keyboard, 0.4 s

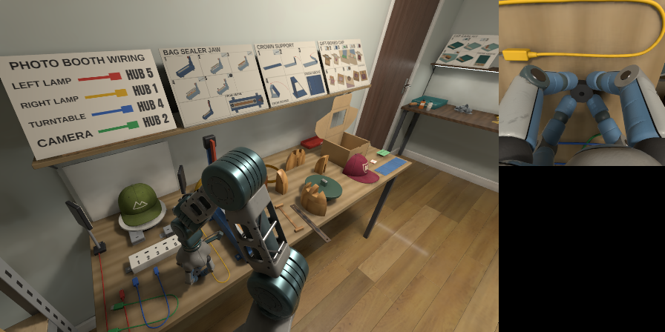R -186 730 430, -4 100 5, -18 4 -98, 24, tips 0 -20 158, 21 0 158, 0 22 158, -23 0 158. Base. Head -52 33. Camera 750, 0 55 84, 100 0 0

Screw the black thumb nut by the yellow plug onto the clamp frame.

> r4 x17 thumb 0 9 -4 index -13 0 -7 middle 0 -13 -8 ring 13 0 -8
